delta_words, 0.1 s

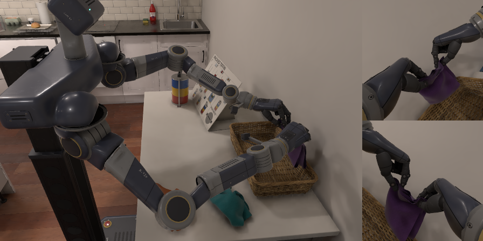R 420 538 704, 66 59 46, 48 -81 34, 0, tips 14 38 125, 24 50 125, 2 49 125, -10 43 56, -22 42 51. L 397 541 784, 62 71 -32, -63 70 33, 0, tips 15 -37 126, 24 -51 126, 6 -52 127, -10 -43 56, -22 -42 51. Base. Camera 1604, 0 55 83, 100 0 0

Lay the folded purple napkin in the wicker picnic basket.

R right 18 down 8 near 6 tipaway 1 tipright 1t503524490i496488495m503490495r500500500l500500500 L right 10 down 13 near 5 tipleft 1t502475490i496513495m499512493r500500500l501500500 B500500500
